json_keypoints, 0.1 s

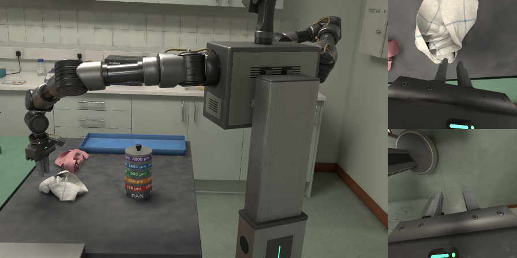R 399 -300 292, 0 0 -100, 96 -26 0, 44. L 359 723 91, 7 -6 -100, -74 67 -10, 22. Base. Camera -1166 774 743, 87 -38 -30, -39 -92 5
{"right": {"points": [399.1, -299.5, 411.5, 368.4, -291.2, 291.5, 430.1, -308.1, 291.6]}, "left": {"points": [350.1, 730.0, 210.5, 343.2, 736.5, 89.1, 374.2, 708.5, 93.1]}, "base": [0.0, 0.0, 0.000]}

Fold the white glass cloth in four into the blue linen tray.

{"right": {"points": [399.3, -300.0, 411.3, 368.6, -291.7, 291.2, 430.3, -308.5, 291.3]}, "left": {"points": [339.1, 736.7, 208.7, 332.3, 741.4, 87.1, 365.2, 715.6, 91.5]}}
